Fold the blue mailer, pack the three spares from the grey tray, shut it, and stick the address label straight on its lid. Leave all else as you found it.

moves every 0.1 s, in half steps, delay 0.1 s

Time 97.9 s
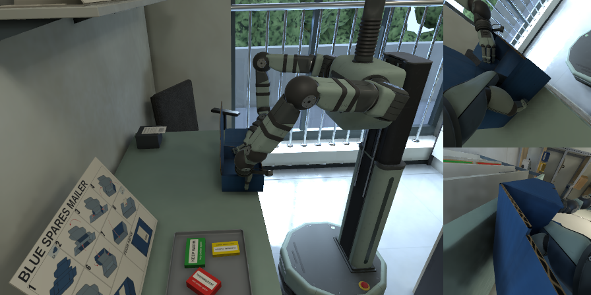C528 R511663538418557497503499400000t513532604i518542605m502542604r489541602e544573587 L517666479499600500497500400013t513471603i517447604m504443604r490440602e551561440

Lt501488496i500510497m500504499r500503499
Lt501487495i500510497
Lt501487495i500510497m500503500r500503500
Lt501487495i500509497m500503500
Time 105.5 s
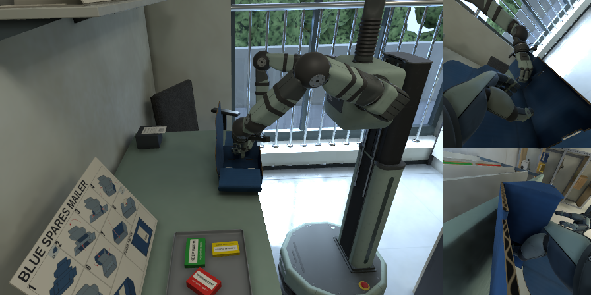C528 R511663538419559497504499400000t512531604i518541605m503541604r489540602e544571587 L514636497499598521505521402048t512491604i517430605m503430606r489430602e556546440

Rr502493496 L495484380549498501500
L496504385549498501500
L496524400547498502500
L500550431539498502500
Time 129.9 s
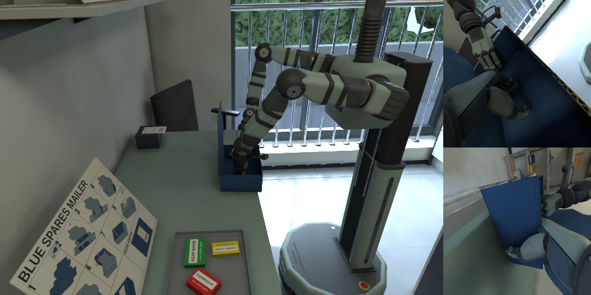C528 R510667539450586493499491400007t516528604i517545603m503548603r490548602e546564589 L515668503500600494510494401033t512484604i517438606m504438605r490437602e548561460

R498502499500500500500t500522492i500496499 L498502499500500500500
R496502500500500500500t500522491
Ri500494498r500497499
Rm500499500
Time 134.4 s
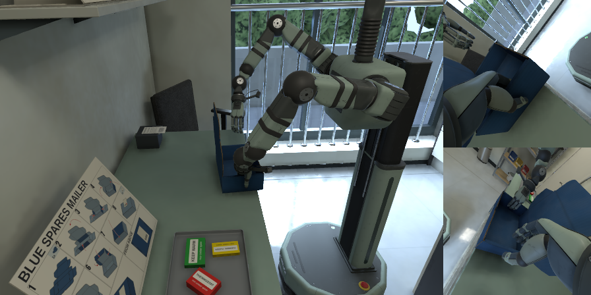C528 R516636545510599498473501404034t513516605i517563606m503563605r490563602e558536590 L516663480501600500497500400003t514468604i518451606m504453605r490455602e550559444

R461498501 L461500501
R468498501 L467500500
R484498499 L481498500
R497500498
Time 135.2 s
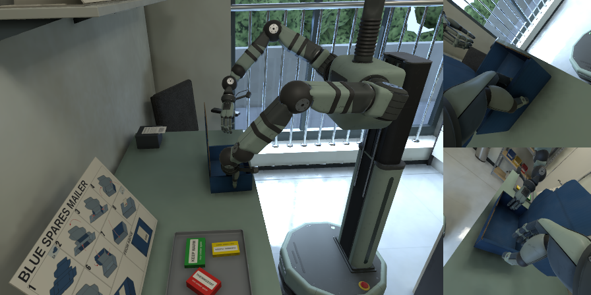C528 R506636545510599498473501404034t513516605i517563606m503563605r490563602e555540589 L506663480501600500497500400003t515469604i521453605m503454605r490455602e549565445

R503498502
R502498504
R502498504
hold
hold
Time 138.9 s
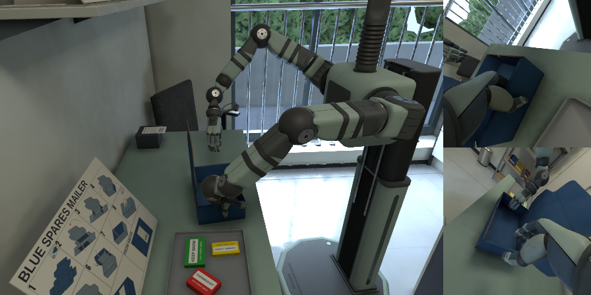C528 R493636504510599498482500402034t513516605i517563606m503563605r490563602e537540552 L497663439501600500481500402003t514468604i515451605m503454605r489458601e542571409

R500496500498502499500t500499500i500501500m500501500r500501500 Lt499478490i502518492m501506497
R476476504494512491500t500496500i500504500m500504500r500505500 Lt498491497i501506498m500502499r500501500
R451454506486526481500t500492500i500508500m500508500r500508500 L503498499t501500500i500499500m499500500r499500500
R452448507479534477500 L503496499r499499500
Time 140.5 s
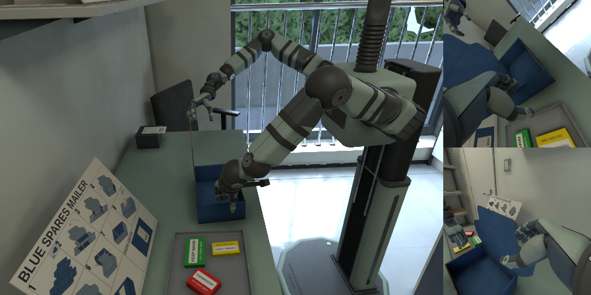C528 R479604501521563426409485461050t513508605i517571606m503571605r490571602e546549579 L500644426500600500538500408055t513494605i517425606m503427605r489429602e553545400

R461466491478532483500 L503510447500432500500t500507500i500495500
R448478488486520489500 L487508451497432501500i500499500
R442488486493510496500 L470508454497432501500i500501500e507500490
R461496491 L445506460500432500500
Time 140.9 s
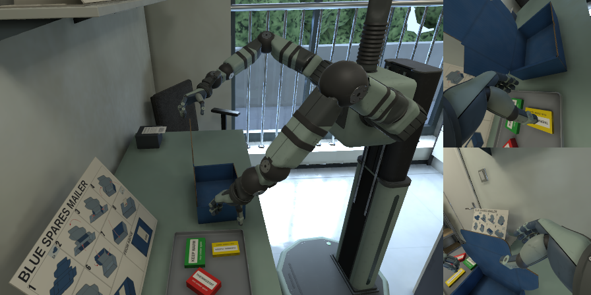C528 R469598499512550414402491482050t513508605i517571606m503571605r490571602e546550579 L499646415500600500579500438071t512503605i518418606m503419606r489419602e558542395

L426504464500434500500
R502498501 L413508469499434502500
L410518473499434502500
L429544480499450502500
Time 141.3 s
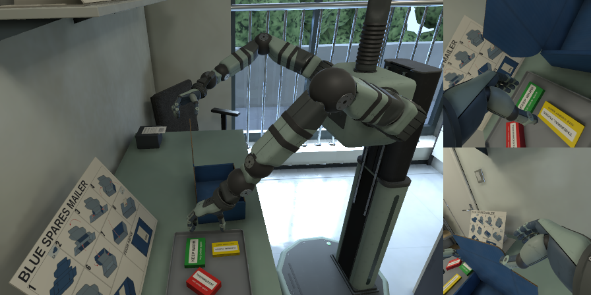C528 R465597498511550414402491482050t513508605i517571606m503571605r490571602e543551576 L482648407500600500599500484071t512503605i518419606m503419606r489418602e554546397

L457570489500470500500
L484556495500488500500
hold
L503498499499500502500
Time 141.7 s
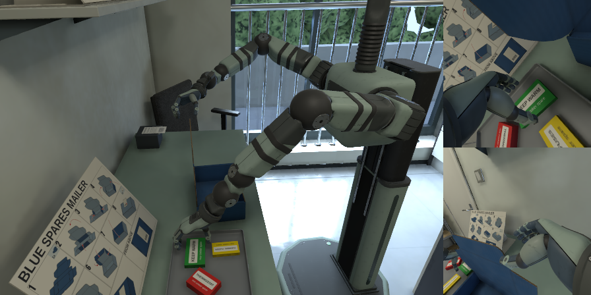C528 R465598498511550414402491482050t513508605i517571606m503571605r490571602e543551576 L473659404500600500600500503071t512503605i518419606m503419606r489418602e547558403

hold
hold
hold
L501502498
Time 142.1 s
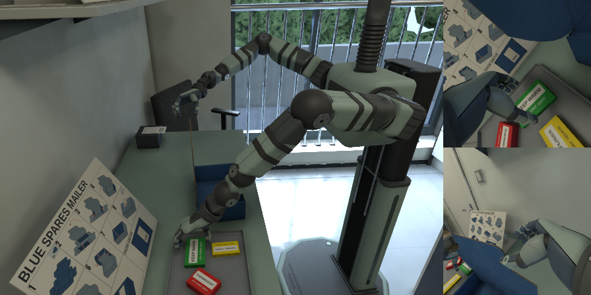C528 R465597498511550414402491482050t513508605i517571606m503571605r490571602e543551576 L474659405500600500600500503071t512503605i518419606m503419606r489418602e547558403

R502500497
hold
R503498499
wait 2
L498516499
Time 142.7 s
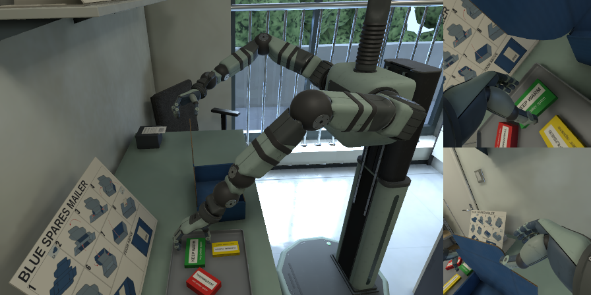C528 R465598498511550414402491482050t513508605i517571606m503571605r490571602e543551576 L474659404500600500600500503071t512503605i518419606m503419606r489418602e547558403

L497534498
L498542499
L500536500
L503526502
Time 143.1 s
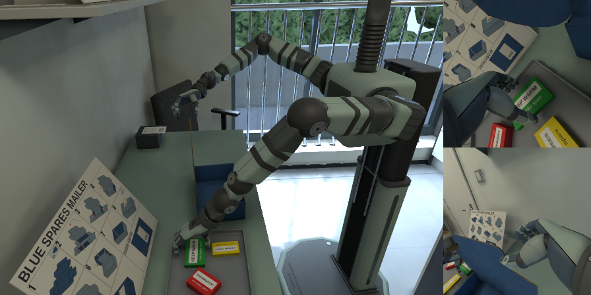C528 R465598498511550414402491482050t513508605i517571606m503571605r490571602e543551576 L473665404500600500600500503071t512503605i518419606m503419606r489418602e545564403

L504518500
L504512500
Lm501499500
hold
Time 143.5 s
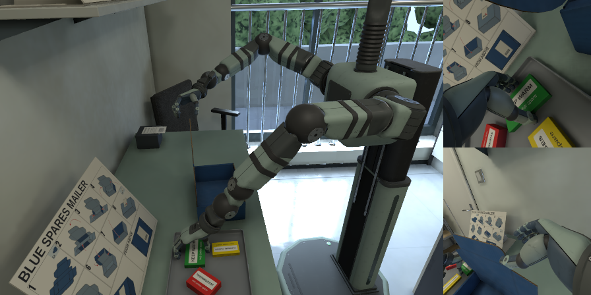C528 R465597498511550414402491482050t513508605i517571606m503571605r490571602e543551576 L473668404499600499600501503071t512503605i518419606m503419605r489418602e545567403

hold
L504504500t500498500m501502501r500502500
L506500502t500495500i500503500m500506501r500505500
hold
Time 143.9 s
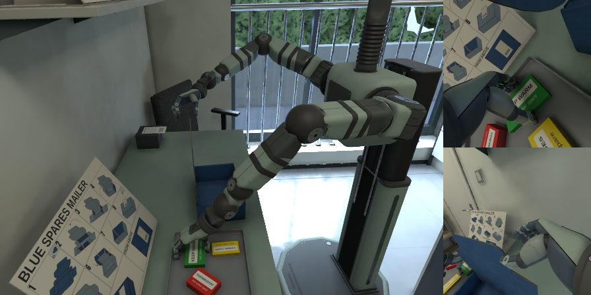C528 R465598498511550414402491482050t513508605i517571606m503571605r490571602e543552576 L472668404499600499600501504071t513503605i518419606m503420605r489419602e545567404

L504500500t500495500i500503500r500505500
L507500500t500495500i500503500m500505500r500505500
Lt500495500i500503500m500505500r500505500
Lt500495500m500505500r500505500
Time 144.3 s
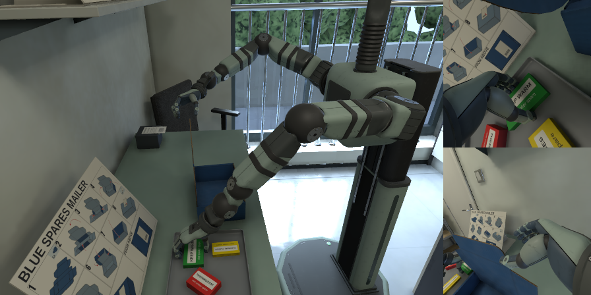C528 R465598498511550414402491482050t513508605i517571606m503571605r490571602e543551576 L472668404499600500600501503062t513498605i517422606m503424605r490425602e545567404

Lt500496500i500503500m500505500r500505500
Lt500501500m500505500r500500499
Li500503500m501500500r500499500
Li500503500m500499500
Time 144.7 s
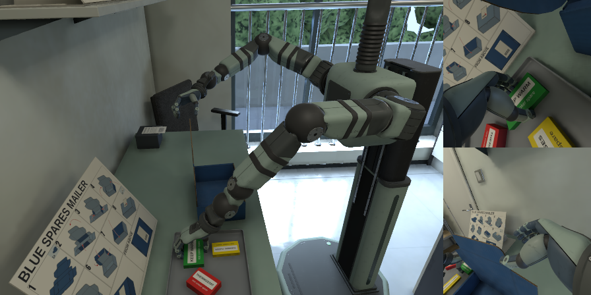C528 R465598498511550414402491482050t513508605i517571606m503571605r490571602e543551576 L473668404499600500600501503056t513495605i517425606m503427605r489428602e545566404

Li500503500
L503498499i500504500
L503482499
L503458499i500499500
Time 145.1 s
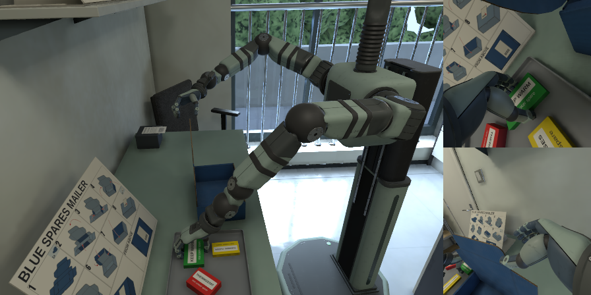C528 R465598498511550414402491482050t513508605i517571606m503571605r490571602e543551576 L473668404500600500600500503057t513496605i517427606m503427605r489427602e545566403

L504426500500504500500t500494500i500501500m500501500r500501500
L517406506500510500500t500489500i500503500m500503500
L547418519500530500500t500486500i500507500m500504500r500502500
L578444534501548498500t500487499i500507500m500506500
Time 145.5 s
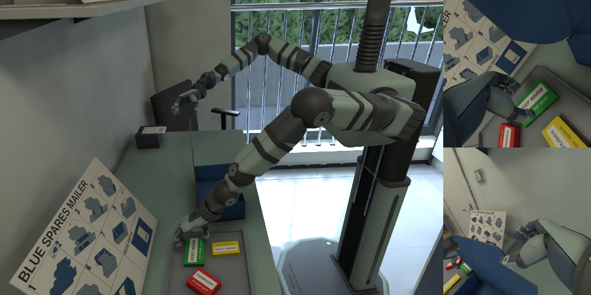C528 R465598498511550414402491482050t513508605i517571606m503571605r490571602e543551576 L474655405500600500600500500052t513492605i517428606m503427605r489427602e548555402

L594470539501558498500t500501500i500501500m500502500r500503500e538454467
L598484544500564500500t500501500i500501500m500504500r500505500
L588492555500564500500t500499500i500504500m500505500r500505500
L575492568501564498500r500505500
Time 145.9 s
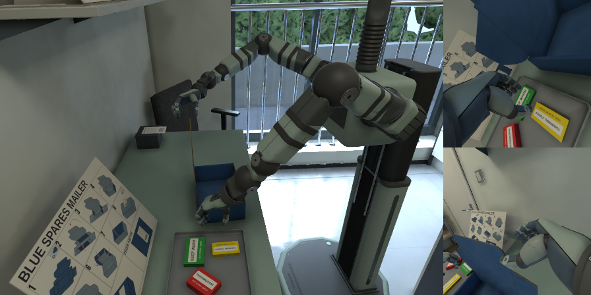C528 R465598498511550414402491482050t513508605i517571606m503571605r490571602e543551576 L492646413500600499592500461040t513485604i517433606m503432605r489430602e556542397

L540494588501560498500i500505500m500505500r500505500
L509496608501556498500t500497500i500506500m500505500r500505500
L484500616501546498500t500497500i500506500m500505500r500505500
L474500617500542500500i500506500m500505500r500505500
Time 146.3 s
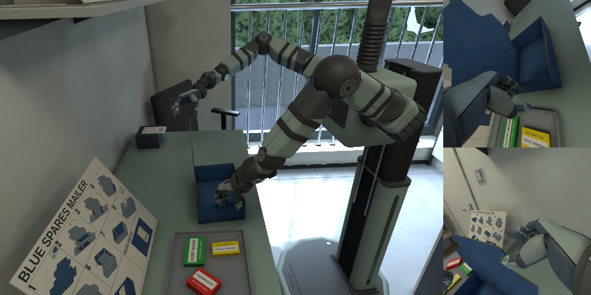C528 R465598498511550414402491482050t513508605i517571606m503571605r490571602e543551576 L501645432500600499566499425031t513482604i517439606m503438605r489437602e555540402

L473498616500540500500t500497500i500507499m500505500r500505500
L471498615500540500500t499497500i500506500m500505500r500505500
L471498615502540501500t499496500i500506500m500505500r500505500
L472500613502540501500t500496500i500505500m500505500r500505500
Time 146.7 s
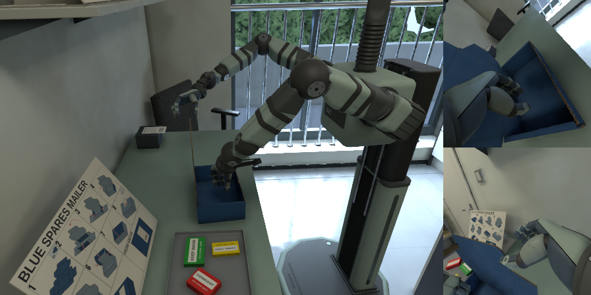C528 R465598498511550414402491482050t513508605i517571606m503571605r490571602e543551576 L495645457501600499540499408020t513479604i517447605m503444605r489443602e547546417

L475510598500534500500t500496500i500506500m500505500r500505500
L480518582500528500500t500496500i500506500m500505500r500505500
L489514546502516501500t500496500i500506500m500505500r500505500
Lt500496500i500505499m500505500r500505500
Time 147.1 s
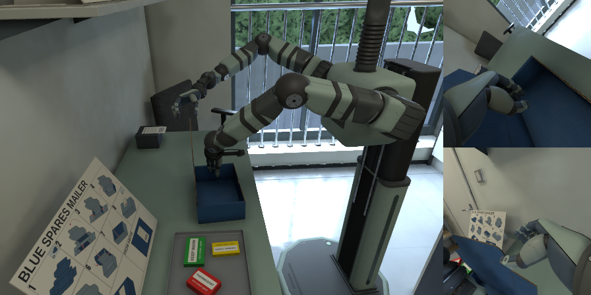C528 R465598498511550414402491482050t513508605i517571606m503571605r490571602e543551576 L489648479501600499514498401010t513474604i517453606m503450605r489448602e541558430

R505496496500500500500 L502498497t500496500m500505500r500505500
Lt500495500m500505500r500506500
Lt500495500m500504500r500505500
Lt500495500
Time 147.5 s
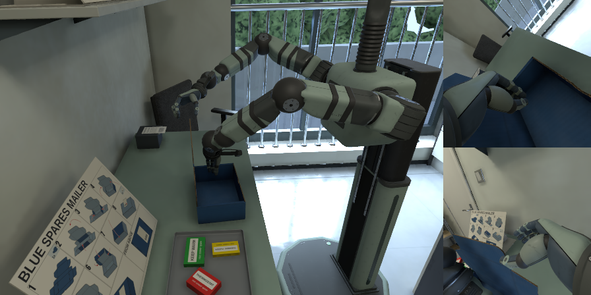C528 R465597498511550414402491482050t513508605i517571606m503571605r490571602e543551576 L489648480500600499512499401000t513470604i517458605m503456605r489454602e541559431

L506494480500492500500t500502500i500492501m500493500r500494500
L512486448500480500500t500507500i500489501m500490500
L516482420500472500500t500511500i500487501m500488500r500490500
L520486406500466500500t500512500i500488500m500489500r500489500
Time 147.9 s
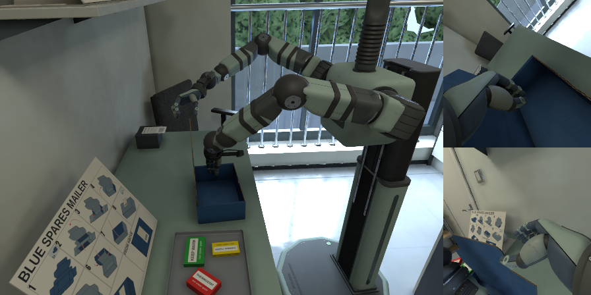C528 R465598498511550414402491482050t513508605i517571606m503571605r490571602e543551576 L489647476500600499519499402004t513469605i517452606m503453605r489453602e542556428

L521494402500462500500t500512500i500488500m500488500r500486500
L520498399500462500500t500512500i500488499m500487500
L521500397500462500500t500512500i500488500m500487500r500488500e525480433
L521500394500460500500t500513500i500488500m500487500r500489500
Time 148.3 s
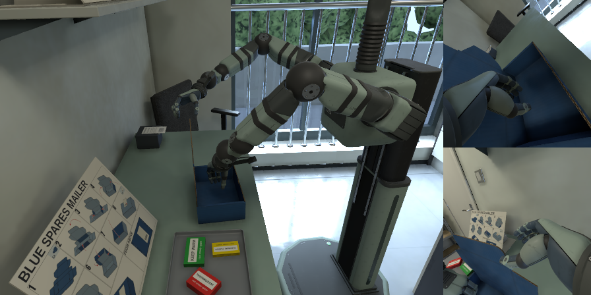C528 R465597498511550414402491482050t513508605i517571606m503571605r490571602e543551576 L493646455500600500544500410032t513483605i517438606m503439605r489439603e547546416

L521500394500460500500t500513500i500489500m500488500r500487500
R504498498 L521500394500460500500t500512500i500489500m500488500r500486500
L517500397500458500500t500509500i500492500
L504500402498456499500r500494499
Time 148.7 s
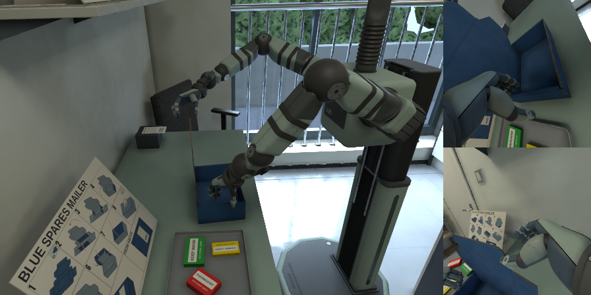C528 R465597498511550414402491482050t513508605i517571606m503571605r490571602e543552576 L498646432500600500569500428061t512498605i518424606m503424605r489425603e554542402

L484502414498454499500
L460502429500450500500
L441504445500448500500r500499500
L428506460499450502500
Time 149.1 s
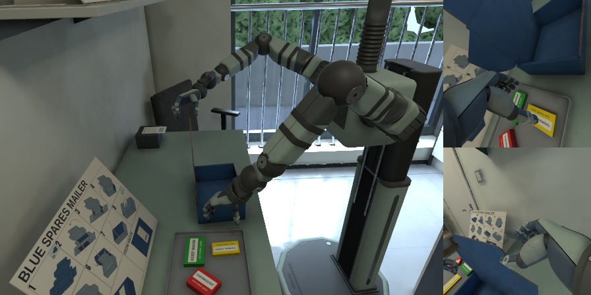C528 R465598498511550414402491482050t513508605i517571606m503571605r490571602e543552576 L494647414501600500590499456071t512503605i518419606m503419605r489419602e557542396

L425512473499454502500
L426522478500456500500
R503498499 L443536485500466500500
L465554492499478502500
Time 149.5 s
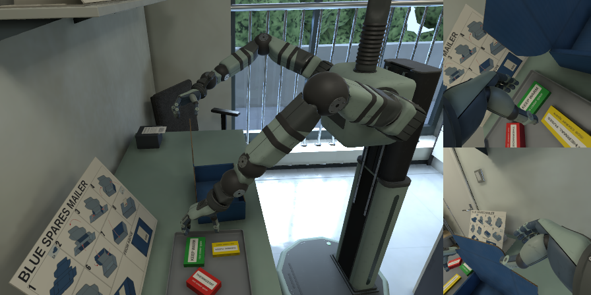C528 R465598498511550414402491482050t513508605i517571606m503571605r490571602e543552576 L478650406501600501599499490071t512503605i518419606m503419605r489418602e551550400

L483550494499490502500
L497526498
hold
hold
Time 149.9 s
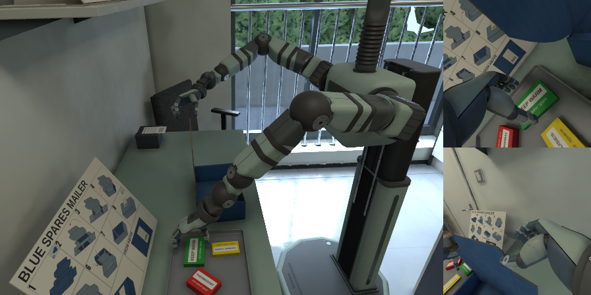C528 R465598498511550414402491482050t513508605i517571606m503571605r490571602e543552576 L473659405501600501600499500071t512503605i518419606m503419605r489418602e547559403

hold
hold
L500516500500498500500
L500534500499498502500t500498500m500501500
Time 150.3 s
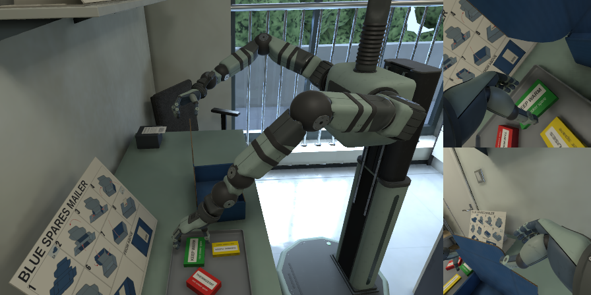C528 R465598498511550414402491482050t513508605i517571606m503571605r490571602e543552576 L473659405501600501600499500071t512503605i518419606m503419605r489418602e547559403

L502540501t500493501i500503500m500502500
L502534501t500501500i500499500m501500500
L504522500t500502500i500500499m500499500
L503510499t500503499
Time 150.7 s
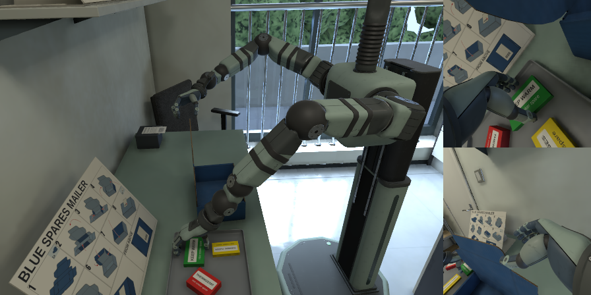C528 R465598498511550414402491482050t513508605i517571606m503571605r490571602e543552576 L472666405500600500600500501066t512500605i518420606m503420605r489418602e545565403

hold
Li500499500
hold
hold
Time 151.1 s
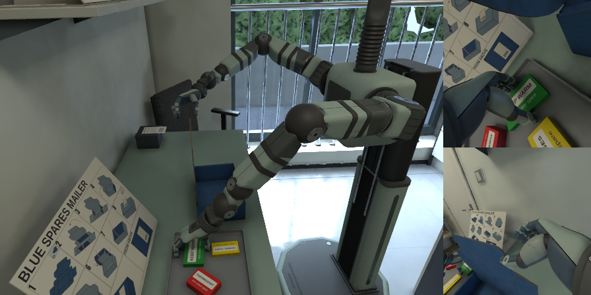C528 R465598498511550414402491482050t513508605i517571606m503571605r490571602e543552576 L473668405500600500600500501071t512502604i518419605m503419605r489418602e545567404

Lt500497500i500506500m500503500r500504500
Lt500495500m500505500r500505500
Lt500495500r500505500
Lt500495500i500505500m500505500r500505500
Lt500495500i500506500m500505500r500505500
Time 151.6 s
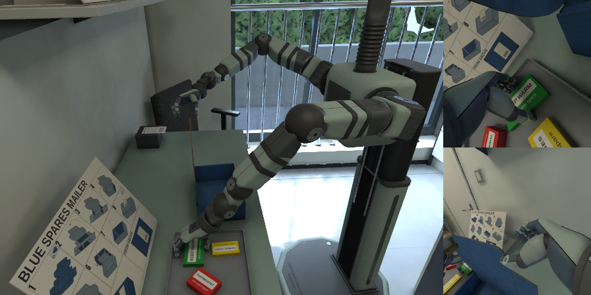C528 R465598498511550414402491482050t513508605i517571606m503571605r490571602e543552576 L472668405500600500600500501063t513498604i518424605m503422605r489422602e545567404

Lt500495500i500506500m500505500r500505500
Lt500499500i500501500m500505500r500505500
Lm500505500r500505500
Lm500505500r500505500
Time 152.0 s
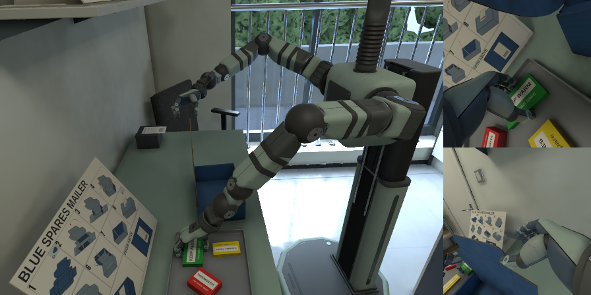C528 R465598498511550414402491482050t513508605i517571606m503571605r490571602e543552576 L472668405500600500600500501056t513496604i518428605m503427605r489428602e545567404

Li500501500m501500500r501500500
Lt500492500i500504500m500501500r500501500
Lt500486500i500507500m500501500
Lt500483500i500509500m500503500
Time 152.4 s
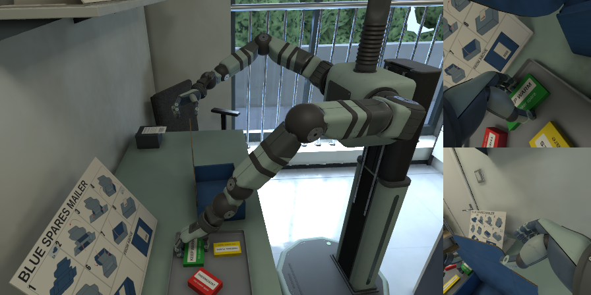C528 R465598498511550414402491482050t513508605i517571606m503571605r490571602e543552576 L473668405500600500600500501055t513497604i518428605m504429605r490429602e545567404

Lm500504500r500502500
Lt500484499i500509500m500505500
Lm500505499
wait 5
L503480499
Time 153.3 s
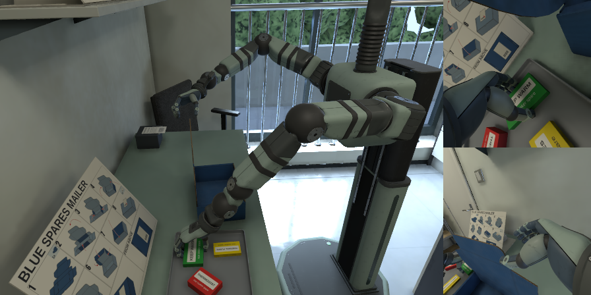C528 R465598498511550414402491482050t513508605i517571606m503571605r490571602e543552576 L473668405500600500600500501052t513494605i518429606m503429605r489429602e545567404

L503456499
L506426502500502500500
L518410505500508500500
L555418512500524500500
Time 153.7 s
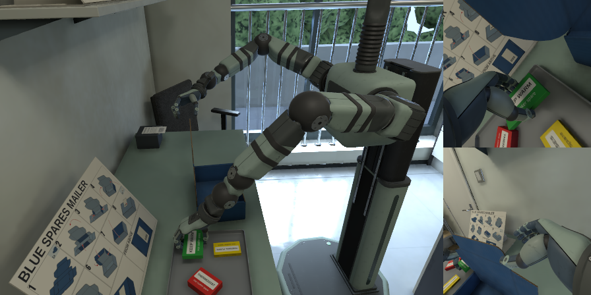C528 R465598498511550414402491482050t513508605i517571606m503571605r490571602e543552576 L473657405500600500600500499052t513494605i518429606m503429605r489429602e546559403

L590444520500540500500e546430463
L611468527500552500500e549446458
L615486536501558498500
L593494558501562498500
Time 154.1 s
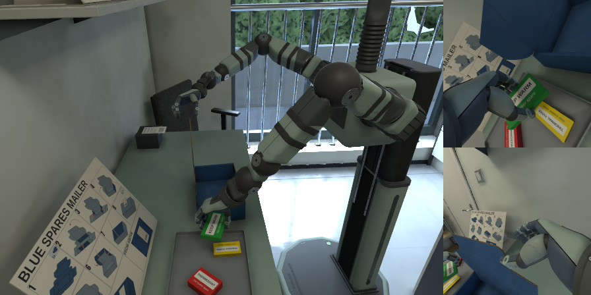C528 R465598498511550414402491482050t513508605i517571606m503571605r490571602e543551576 L492647410500600500595500469052t513494605i518429606m503429605r489429602e556543396

L561494582500562500500
L521496604500556500500
L490496615501550498500
L475498615501546498500t499485499r501503500
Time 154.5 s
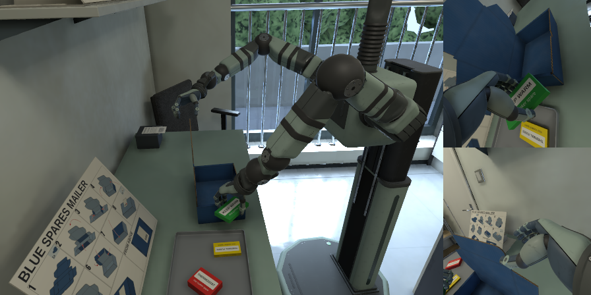C528 R465598498511550414402491482050t513508605i517571606m503571605r490571602e543552576 L502646429500600500574500432052t513494605i518429606m503429605r489429602e557539399

L473498616500546500500
L472496613500544500500
L473496616502544501500
L473496616502544501500
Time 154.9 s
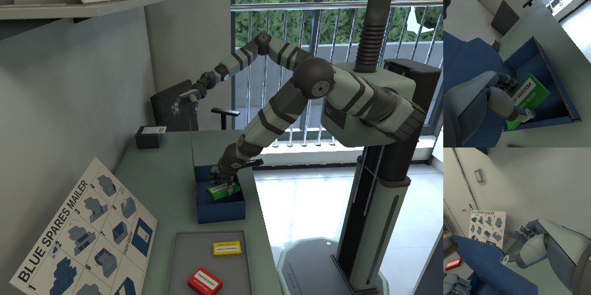C528 R465598498511550414402491482050t513508605i517571606m503571605r490571602e543552576 L495645454500600499547499412052t513494605i518429606m503429605r490429602e549544413

L473498611500542500500
L475508601500538500500
L482518579502532501500
L492512545502518501500
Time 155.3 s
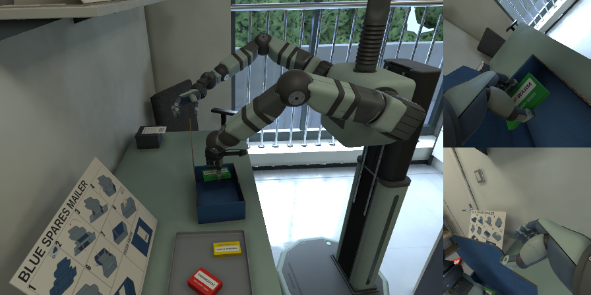C528 R465598498511550414402491483050t513508605i517571606m503571605r490571602e543552576 L489647477500600499518499402052t513494605i518429606m503429605r490429602e543554427

L500502512502506501500
L502498497
hold
L499502497
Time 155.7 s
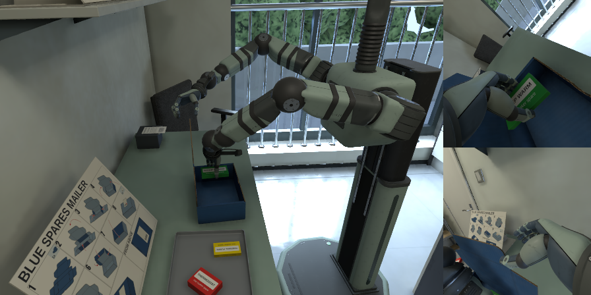C528 R465598498511550414402491482050t513508605i517571606m503571605r490571602e543551576 L488648480500600500513500401052t513494605i518429606m503429605r490429602e541559431

L494526498
L489556498
L492576497
L499578497
